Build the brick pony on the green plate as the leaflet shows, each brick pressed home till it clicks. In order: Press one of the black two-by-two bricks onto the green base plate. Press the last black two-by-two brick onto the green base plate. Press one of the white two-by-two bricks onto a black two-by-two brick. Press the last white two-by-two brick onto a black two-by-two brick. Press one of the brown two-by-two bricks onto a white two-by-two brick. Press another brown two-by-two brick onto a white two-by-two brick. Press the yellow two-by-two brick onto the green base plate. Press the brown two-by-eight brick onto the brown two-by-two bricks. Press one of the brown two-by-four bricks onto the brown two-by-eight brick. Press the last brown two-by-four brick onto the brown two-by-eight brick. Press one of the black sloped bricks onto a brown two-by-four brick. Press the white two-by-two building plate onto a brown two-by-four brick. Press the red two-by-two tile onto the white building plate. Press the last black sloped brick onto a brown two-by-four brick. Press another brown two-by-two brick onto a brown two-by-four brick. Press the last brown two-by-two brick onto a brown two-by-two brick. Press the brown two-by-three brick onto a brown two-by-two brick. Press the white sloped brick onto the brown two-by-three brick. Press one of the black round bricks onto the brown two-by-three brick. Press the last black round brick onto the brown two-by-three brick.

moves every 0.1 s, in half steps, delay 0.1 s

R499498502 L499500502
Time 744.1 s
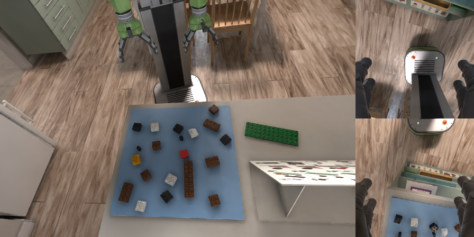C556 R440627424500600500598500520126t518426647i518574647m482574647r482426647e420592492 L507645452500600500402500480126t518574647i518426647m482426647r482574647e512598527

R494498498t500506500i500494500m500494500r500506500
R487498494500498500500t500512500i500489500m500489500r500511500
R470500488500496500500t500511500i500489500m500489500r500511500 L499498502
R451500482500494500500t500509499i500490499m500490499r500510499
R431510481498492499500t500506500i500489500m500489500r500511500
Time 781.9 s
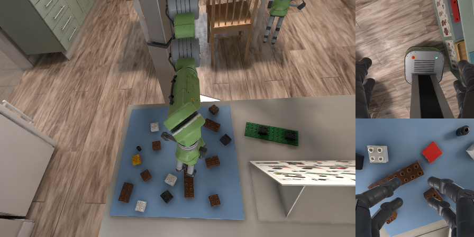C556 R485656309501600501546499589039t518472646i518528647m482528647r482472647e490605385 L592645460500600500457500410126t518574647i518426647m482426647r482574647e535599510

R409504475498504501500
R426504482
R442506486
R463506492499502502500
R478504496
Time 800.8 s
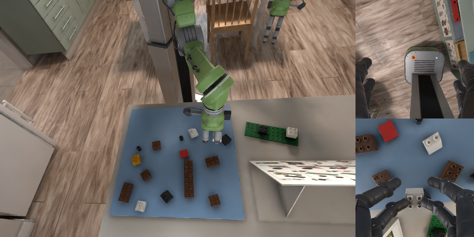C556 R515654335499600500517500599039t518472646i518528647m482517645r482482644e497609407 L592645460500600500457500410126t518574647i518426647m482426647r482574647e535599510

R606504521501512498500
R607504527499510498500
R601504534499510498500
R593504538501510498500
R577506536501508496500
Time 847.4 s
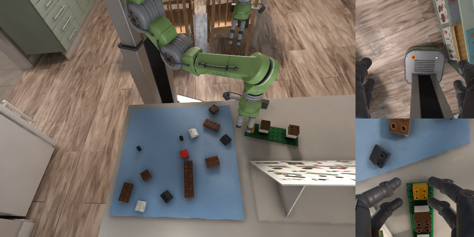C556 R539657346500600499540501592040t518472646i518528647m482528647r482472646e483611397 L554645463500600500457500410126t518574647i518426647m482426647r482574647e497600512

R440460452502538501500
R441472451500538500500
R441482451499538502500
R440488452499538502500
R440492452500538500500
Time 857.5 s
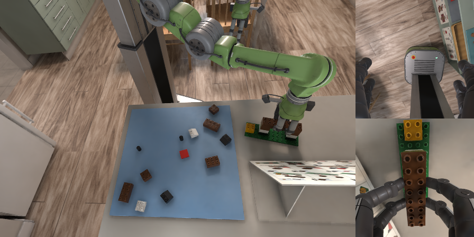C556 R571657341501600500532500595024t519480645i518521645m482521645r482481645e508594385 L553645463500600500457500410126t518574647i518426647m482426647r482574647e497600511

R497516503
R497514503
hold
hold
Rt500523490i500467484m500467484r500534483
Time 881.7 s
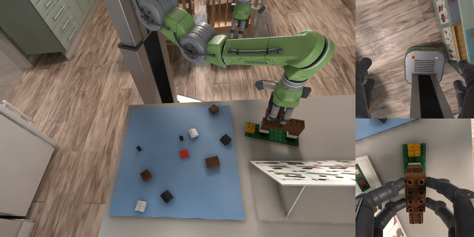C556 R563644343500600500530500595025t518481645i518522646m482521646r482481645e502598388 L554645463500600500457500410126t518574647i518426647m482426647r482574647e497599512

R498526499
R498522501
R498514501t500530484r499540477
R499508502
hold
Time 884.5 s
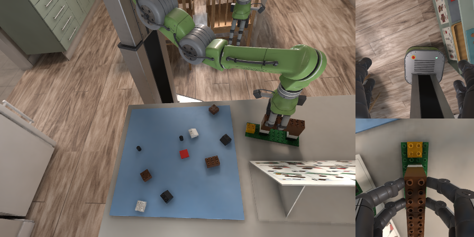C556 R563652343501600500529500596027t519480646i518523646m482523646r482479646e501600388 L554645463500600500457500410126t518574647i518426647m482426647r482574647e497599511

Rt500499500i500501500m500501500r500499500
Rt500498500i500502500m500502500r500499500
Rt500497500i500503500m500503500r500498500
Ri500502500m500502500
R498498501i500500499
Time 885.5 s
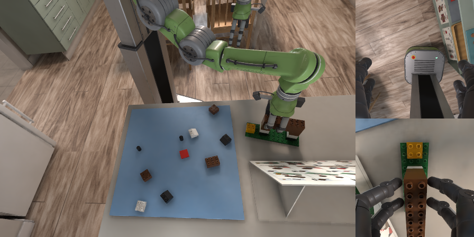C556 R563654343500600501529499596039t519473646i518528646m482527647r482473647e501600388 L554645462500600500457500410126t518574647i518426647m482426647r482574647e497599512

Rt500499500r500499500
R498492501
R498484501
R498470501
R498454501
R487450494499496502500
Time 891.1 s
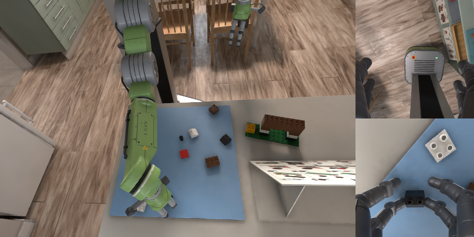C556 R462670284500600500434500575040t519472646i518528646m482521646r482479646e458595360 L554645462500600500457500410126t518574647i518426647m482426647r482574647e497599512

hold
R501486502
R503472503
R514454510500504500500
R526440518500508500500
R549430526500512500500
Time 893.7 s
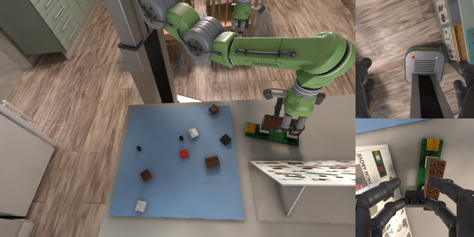C556 R569637334499600500524500597040t519472646i518528646m482521646r482479646e509587380 L554645463500600500457500410126t518574647i518426647m482426647r482574647e497599512

R559510533499514498500
R536512520499508498500
R516510511
R505506505
hold
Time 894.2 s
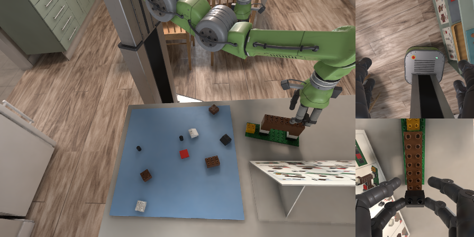C556 R579640339500600500530500595040t519472646i518528646m482521646r482479646e515583382 L554645463500600500457500410126t518574647i518426647m482426647r482574647e497599512

hold
hold
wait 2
R496498501
hold
R496498501500502500500
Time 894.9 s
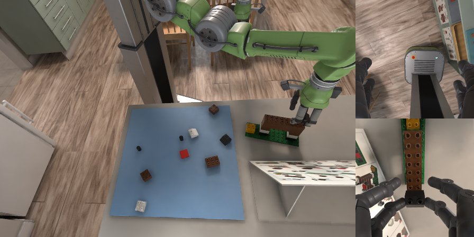C556 R579640339500600500530500595040t519472646i518528646m482521646r482479646e514584382 L554645463500600500457500410126t518574647i518426647m482426647r482574647e497599512

hold
hold
R498506501
R498516501
R497518503
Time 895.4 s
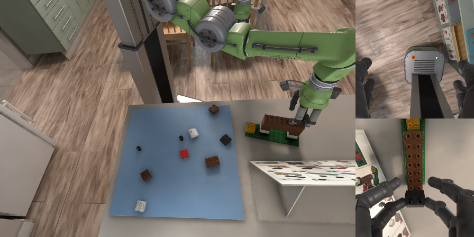C556 R578642338500600500531500595040t519472646i518528646m482521646r482479646e514584382 L554645463500600500457500410126t518574647i518426647m482426647r482574647e497599512

R497514503
R497510503
R498504501
R498500501
hold
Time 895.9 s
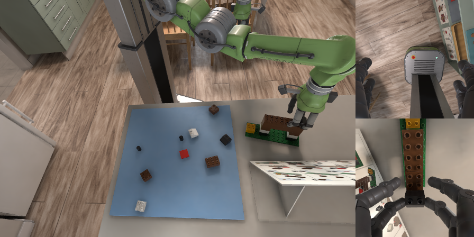C556 R578645338500600500531500595040t519472646i518528646m482521646r482479646e514585382 L554645463500600500457500410126t518574647i518426647m482426647r482574647e497599512

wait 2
R498500501
R498502501
R497504503
R497504503
R499510504499500502500
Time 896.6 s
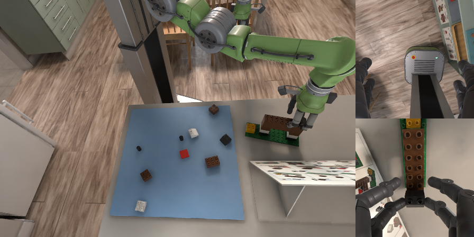C556 R578646339500600500531500595040t519472646i518528646m482521646r482479646e514585382 L554645463500600500457500410126t518574647i518426647m482426647r482574647e497599512

R499514502
R498520501501500502500
R495526503503500505500
R498522501
hold
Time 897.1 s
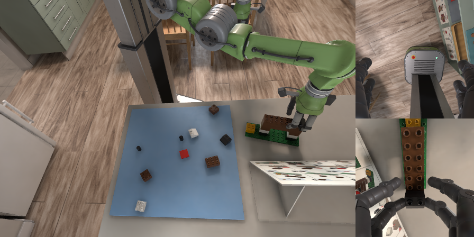C556 R578649338498600500531500595040t519472646i518528646m482521645r482479646e516582381 L554645463500600500457500410126t518574647i518426647m482426647r482574647e497599512

R495508503501500498500
R495504503499500498500
R495504503
R495504503500500500500
hold
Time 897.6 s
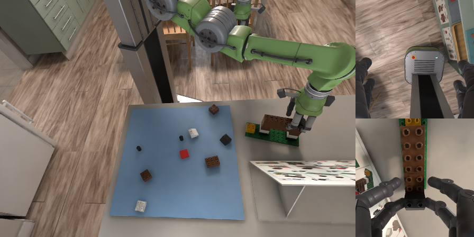C556 R579649338500600500531500595040t519472646i518528646m482521645r482479646e515585382 L554645463500600500457500410126t518574647i518426647m482426647r482574647e497599512

hold
Rm500505500r500495500
Rm500511500r500489500
Rm500510499r500490499
Rm500510500r500490500
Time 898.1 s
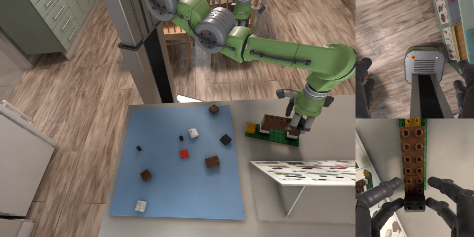C556 R578650338500600500531500595040t519472646i518528646m482529645r482471646e514585382 L554645462500600500457500410126t518574647i518426647m482426647r482574647e497599512

Rm500502501r500498501
Rm500499502r500501501
Rm500497501r500503501
hold
hold
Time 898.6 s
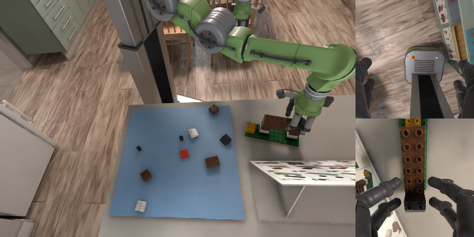C556 R578650339500600500531500595040t519472646i518528646m482531646r482470647e514585382 L554645463500600500457500410126t518574647i518426647m482426647r482574647e497599512

R498484501r500501500
R498470501
R498462501
R497466503
R497474503
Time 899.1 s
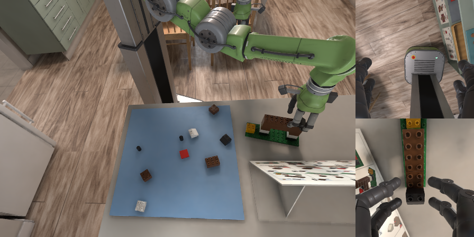C556 R578643338500600500531500595040t519472646i518528646m482530646r482470647e514584382 L554645463500600500457500410126t518574647i518426647m482426647r482574647e497599512

R497484503
R499490502
R499494502
hold
hold
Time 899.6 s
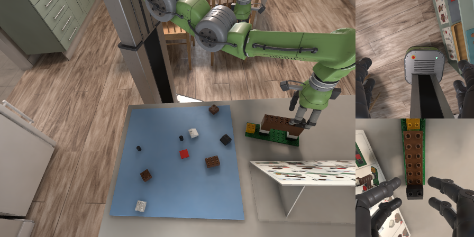C556 R578641338500600500531500595040t519472646i518528646m482530646r482470647e515584382 L554645462500600500457500410126t518574647i518426647m482426647r482574647e497599512

R495498503t500505500i500495500m500496500r500505500
R493498502
Rt500505500i500495500m500496500r500505500
R497500503t500505500i500495500m500496500r500505500
Rt500505500i500495500m500496500r500505500
R497500503t500505500i500495500m500496500r500505500
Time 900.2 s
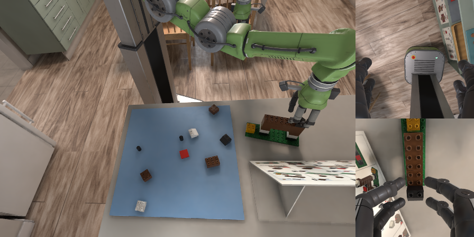C556 R578641339500600500531500595024t519481646i518520646m482524646r482478647e514584382 L554645463500600500457500410126t518574647i518426647m482426647r482574647e497599512

R498500501t500505500i500495500m500496500r500505500
Rt500505500i500495500m500496500r500505500
R498500501t500505500i500495500m500496500r500505500
Rt500504500i500495500m500496500r500505500
R498500501t500503500i500495500m500496500r500505500
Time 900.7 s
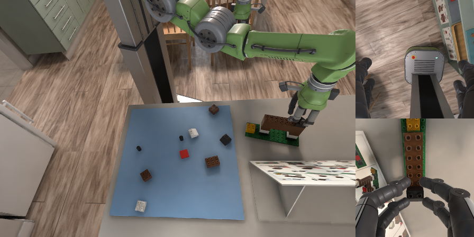C556 R578642339500600500531500595009t519488646i518513647m482518646r482485647e514584382 L554645463500600500457500410126t518574647i518426647m482426647r482574647e497599512

R498502501i500497500m500496500r500505500
R497504503m500496500
R497508503m500496500r500500499
R499510504501500502500t500502499i500496499m500497499r500505498
R497514503t500507497i500489496m500490496r500512495
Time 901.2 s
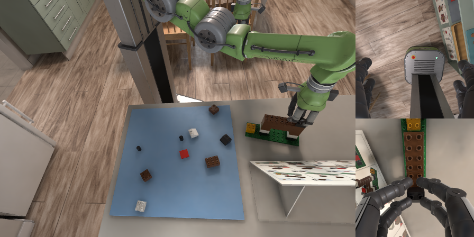C556 R578643339499600500531500595003t519490646i518509646m482515647r482487646e514584382 L554645463500600500457500410126t518574647i518426647m482426647r482574647e497599512

R497518503501500502500t500512494i500482491m500482492r500521491
R495520503t500514493i500479488m500476488r500527487
R495520503t500507497i500489495m500484494r500518493
R495518503t500499500i500500499m500494498r500508498
R495506505501500502500t500498501i500502501m500496499r500506499
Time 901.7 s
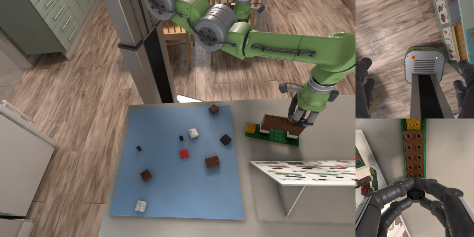C556 R578643338500600500531500595000t519493645i518505645m482515646r482488646e515583381 L554645463500600500457500410126t518574647i518426647m482426647r482574647e497599512

R495494505500500500500i500502500
R495486503r500506498
R495480503t500507496i500490495m500486494r500515493
R495480503t500514492i500480489m500479489r500521488
Rt500514493i500480489m500481491r500518490
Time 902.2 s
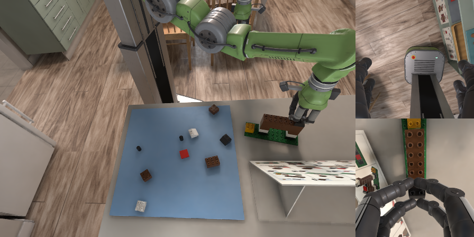C556 R578640338500600500531500595000t519494644i518505644m482508643r482497643e514585382 L554645462500600500457500410126t518574647i518426647m482426647r482574647e497599512

Rt500495502i500506503m500505503r500493504
R499500502i500505502m500506503r500494503
R499498502t500497500i500503501m500503501r500497501
R498488501t500495501i500505501m500505501r500495501
R494480500t500488501i500514501m500511501r500486501
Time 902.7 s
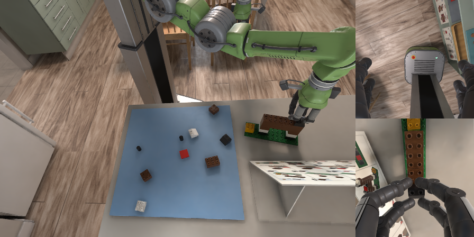C556 R578640339500600500531500595004t519489646i518509646m482513646r482492645e514584382 L554645462500600500457500410126t518574647i518426647m482426647r482574647e497599512

R475482491t500483501i500519501m500515501r500480501
R455488483t500487500i500516501m500512501
R431490471500498500500i500509500m500507500
R413494462i500503500
R402498458502498501500
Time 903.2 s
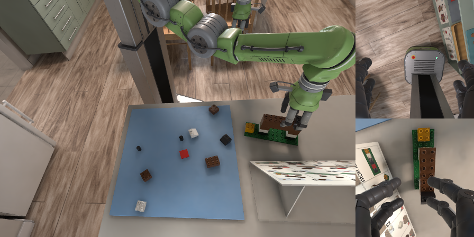C556 R564636332500600500530500595040t519472646i518528647m482528647r482473646e506590380 L554645463500600500457500410126t518574647i518426647m482426647r482574647e497599512

R398500457
R393500458499498502500
R395500461499498502500
R395502461
R395502461499498502500
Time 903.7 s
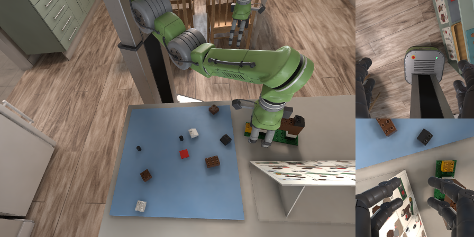C556 R537637321501600500529500596040t519472646i518528647m482528647r482472646e490596378 L554645462500600500457500410126t518574647i518426647m482426647r482574647e497599512

R393504460499496502500
R394506463
R394506463501498502500
R397508461
R397508459500498500500
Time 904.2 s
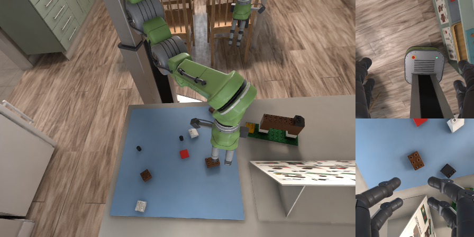C556 R509639310500600501527499596040t519472646i518528647m482528647r482472646e477598376 L554645462500600500457500410126t518574647i518426647m482426647r482574647e497599512

R397510461500496500500
R399512462
R399514462498498501500
R399514460498498501500
R399514460499498502500
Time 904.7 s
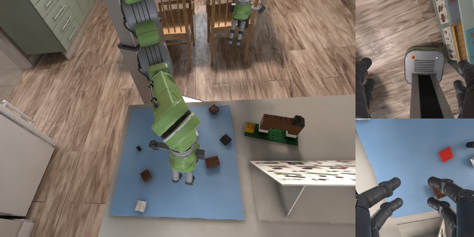C556 R482643298501600500524499597040t519472646i518528647m482528647r482472646e466599371 L554645462500600500457500410126t518574647i518426647m482426647r482574647e497599512

R399518460499498502500
R399522460498498501500
R399526460498498501500
R402528463498498499500
R408532466498498499500
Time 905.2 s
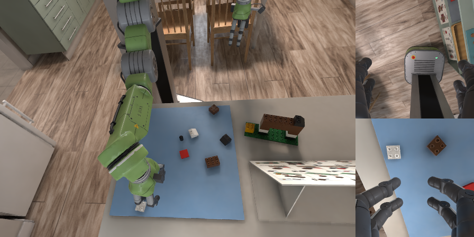C556 R455650287500600501522499598040t519472646i518528647m482528647r482472646e455596363 L554645462500600500457500410126t518574647i518426647m482426647r482574647e497599512

R415538470498498501500
R434540478
R454540485
R475532493
R490522499
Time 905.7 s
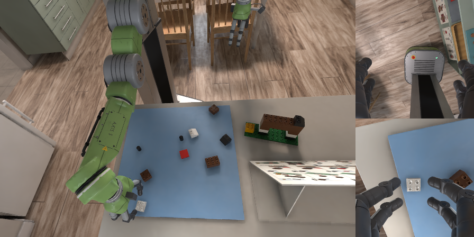C556 R439660281500600501521499598040t519472646i518528647m482528647r482472646e448592357 L554645462500600500457500410126t518574647i518426647m482426647r482574647e497599512

hold
hold
hold
hold
hold
hold
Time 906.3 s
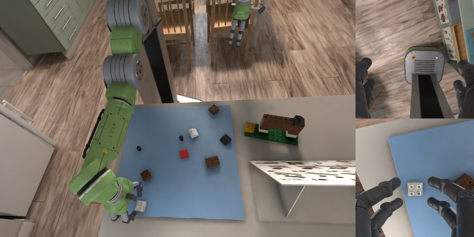C556 R439662281500600500521500598040t519472646i518528647m482528647r482472646e448592357 L554645462500600500457500410126t518574647i518426647m482426647r482574647e497599512

R501498504
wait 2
R499498502
hold
R499500504
R497510503
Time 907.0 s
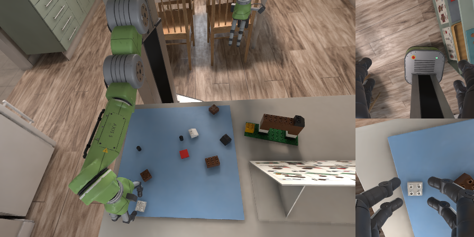C556 R439662281500600500521500598040t519472646i518528647m482528647r482472646e448592357 L554645462500600500457500410126t518574647i518426647m482426647r482574647e497599512

R495520503
R497528503
R497530503
R499526504
R499514502
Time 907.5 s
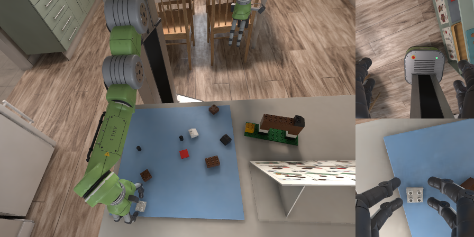C556 R439669281500600501521499598040t519472646i518528647m482528647r482472646e447592356 L554645462500600500457500410126t518574647i518426647m482426647r482574647e497599512

R499508504
R499500504
hold
hold
Rm500491500r500508501
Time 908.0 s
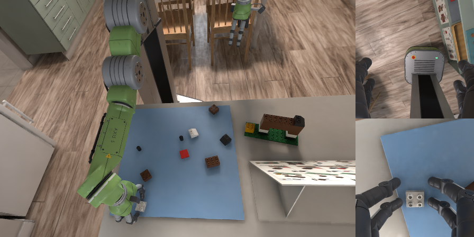C556 R439670281500600500521500598040t519472646i518528647m482528647r482472646e447592356 L554645462500600500457500410126t518574647i518426647m482426647r482574647e497599512

Rm500489498r500512497
Rm500487496r500513496
Rm500487496r500513496
Rm500487495r500512496
Rm500489496r500511496
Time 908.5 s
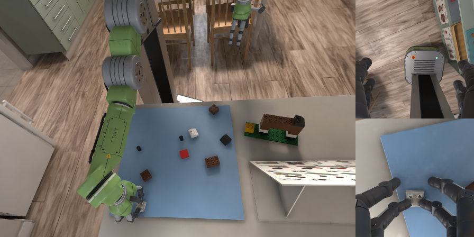C556 R439670281500600500521500598040t519472646i518528647m482514644r482486643e447592356 L554645462500600500457500410126t518574647i518426647m482426647r482574647e497599512

Rm500488494r500512494
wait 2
R501488504
R503476505
R512458508
R525442513
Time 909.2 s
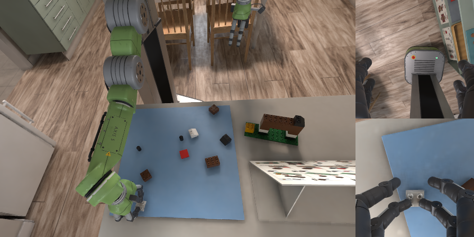C556 R440666281500600500521500598040t519472646i518528647m482514643r482487643e448594358 L554645462500600500457500410126t518574647i518426647m482426647r482574647e497599512

R547434523500502500500
R566434531
R581438537
R586446540502502499500
R590456543
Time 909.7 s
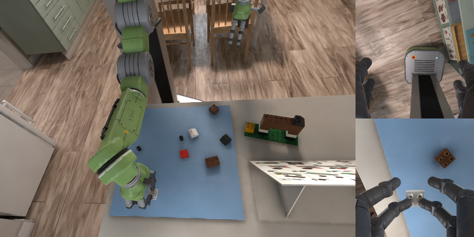C556 R457650289500600499522501597040t519472646i518528647m482514643r482487643e456598366 L554645462500600500457500410126t518574647i518426647m482426647r482574647e497599511

R593460546
R594464549502502501500
R594468549
R596472549502502499500
R596476549
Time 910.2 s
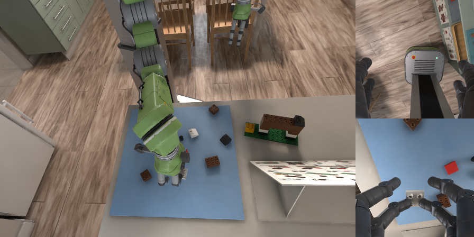C556 R483641301500600499524501597040t519472646i518528647m482514643r482487643e466600374 L554645462500600500457500410126t518574647i518426647m482426647r482574647e497599512

R597478547
R597480547500502500500
R596484549
R596486549501502498500
R597488547502502499500
